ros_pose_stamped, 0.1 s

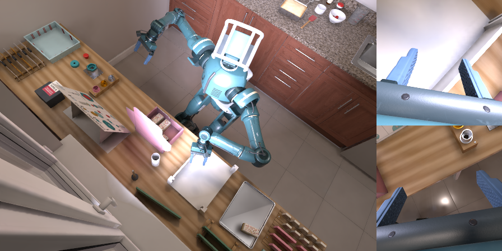R 373 -397 271, 55 1 -83, 1 -100 0, 110. L 415 323 130, 32 35 -88, 73 -68 -1, 66. Base. Camera 816 515 1357, -35 -30 -89, -82 56 14
right_pose: {position: {x: 0.3734, y: -0.3971, z: 0.2712}, orientation: {x: -0.957, y: -0.006, z: -0.290, w: 0.002}}
right_gripper: {position: 0.1100}
left_pose: {position: {x: 0.4153, y: 0.3228, z: 0.1298}, orientation: {x: -0.890, y: -0.386, z: -0.222, w: 0.100}}
left_gripper: {position: 0.0656}
base: {forward: 0.0000, left: 0.0000, turn_left: 0.000}

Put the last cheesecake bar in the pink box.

right_pose: {position: {x: 0.3734, y: -0.3971, z: 0.2717}, orientation: {x: -0.957, y: -0.006, z: -0.290, w: 0.002}}
left_pose: {position: {x: 0.4082, y: 0.3801, z: 0.1317}, orientation: {x: -0.860, y: -0.446, z: -0.219, w: 0.118}}
base: {forward: 0.0000, left: 0.0001, turn_left: 0.000}
